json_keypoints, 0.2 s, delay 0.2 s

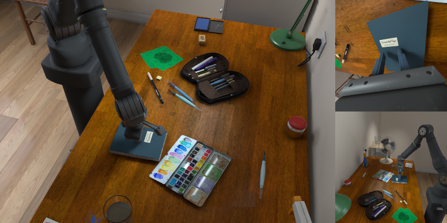R 273 380 43, -31 -2 -95, 95 6 -31, 35. Camera 884 644 903, -64 -17 -75, -27 96 1
{"arm": {"points": [309.9, 382.5, 157.1, 246.9, 378.1, 51.4, 299.5, 381.3, 34.4]}}

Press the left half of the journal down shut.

{"arm": {"points": [309.2, 386.3, 161.3, 226.8, 380.7, 62.0, 317.0, 386.2, 32.4]}}
